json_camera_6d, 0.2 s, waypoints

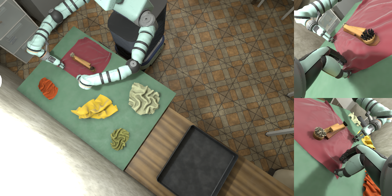R -593 -222 1335, 1 24 97, 86 50 -13, 28, tips 12 15 105, 17 56 105, 4 56 105. L -421 -110 1304, 1 25 97, 83 54 -15, 25, tips 12 -18 105, 18 -54 105, 4 -55 105. Base. Camera 1245, -1 -25 -97
{"right": {"position": [-0.593, -0.222, 1.335], "rotation": [0.518, -0.831, 0.204, 0.855, 0.501, -0.133], "gripper": 0.028, "thumb": [0.012, 0.015, 0.105], "index": [0.017, 0.056, 0.105], "middle": [0.004, 0.056, 0.105]}, "left": {"position": [-0.421, -0.110, 1.304], "rotation": [0.555, -0.806, 0.203, 0.832, 0.536, -0.146], "gripper": 0.025, "thumb": [0.012, -0.018, 0.105], "index": [0.018, -0.054, 0.105], "middle": [0.004, -0.055, 0.105]}, "base": [0.000, 0.000, 0.000]}

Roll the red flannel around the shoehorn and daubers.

{"right": {"position": [-0.590, -0.220, 1.337], "rotation": [0.517, -0.831, 0.203, 0.856, 0.499, -0.136], "gripper": 0.019, "thumb": [0.013, 0.020, 0.104], "index": [0.017, 0.052, 0.105], "middle": [0.004, 0.052, 0.105]}, "left": {"position": [-0.424, -0.110, 1.307], "rotation": [0.556, -0.806, 0.202, 0.831, 0.537, -0.146], "gripper": 0.014, "thumb": [0.013, -0.024, 0.105], "index": [0.018, -0.049, 0.105], "middle": [0.003, -0.050, 0.105]}, "base": [0.000, 0.000, 0.000]}
